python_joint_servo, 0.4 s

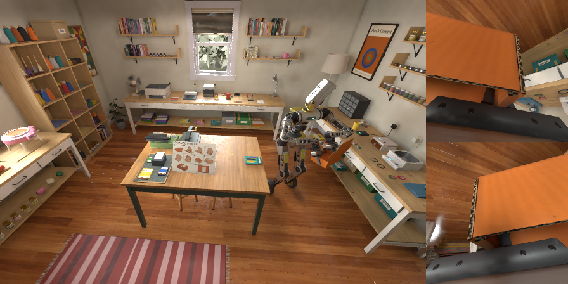R joints 67 44 -85 121 38 -76 69, 462 -114 159, 56 11 -82, -21 98 -1, 9. L joints 58 33 -79 125 30 -104 92, 416 106 159, 55 12 -83, -20 98 1, 9. Torso joints 433. Base. Camera 1344 -1428 1234, -79 25 -56, 30 95 0
right.servo_j([1.175, 0.759, -1.481, 2.116, 0.660, -1.330, 1.207])
right.gripper.move(0.009)
left.servo_j([1.019, 0.567, -1.378, 2.189, 0.522, -1.812, 1.612])
left.gripper.move(0.009)
torso.move(0.433)
base.move(0.000, 0.000, 0.000)

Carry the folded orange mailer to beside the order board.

right.servo_j([1.174, 0.758, -1.481, 2.115, 0.659, -1.331, 1.207])
right.gripper.move(0.000)
left.servo_j([1.020, 0.566, -1.378, 2.186, 0.523, -1.811, 1.609])
left.gripper.move(0.004)
base.move(0.023, 0.000, -0.025)
